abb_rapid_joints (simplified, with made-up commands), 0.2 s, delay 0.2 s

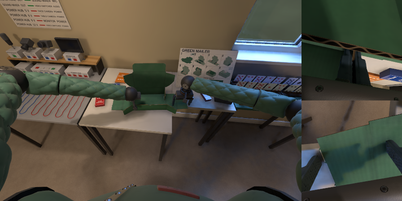R joints 57 47 -82 101 65 -77 53, 720 -225 13, 0 2 -100, -4 100 2, 109. L joints 76 38 -111 108 27 -64 97, 768 123 34, 59 2 -80, -4 100 0, 2. Torso joints 760. Base. Head 0 50. Camera 138 -1 754, 64 0 -77, 0 -100 0
T_ROB_R: MoveAbsJ [57.3,46.7,-81.8,101.1,65.3,-77.5,53.1], v10, fine, tool0;
T_ROB_R: g_MoveTo 108.7;
T_ROB_L: MoveAbsJ [75.5,37.9,-111.3,107.7,27.3,-64.3,97.1], v10, fine, tool0;
T_ROB_L: g_MoveTo 2.1;
Set_torso [759.5];
Set_base [0.0,0.0,0.0];
Set_head [-0.1,49.9];

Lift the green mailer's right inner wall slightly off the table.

T_ROB_R: MoveAbsJ [57.0,46.2,-82.0,100.5,65.1,-77.1,53.0], v30, fine, tool0;
T_ROB_R: g_MoveTo 104.7;
T_ROB_L: MoveAbsJ [75.3,37.8,-111.4,107.1,27.4,-63.8,97.1], v20, fine, tool0;
T_ROB_L: g_MoveTo 0.0;
Set_torso [758.0];
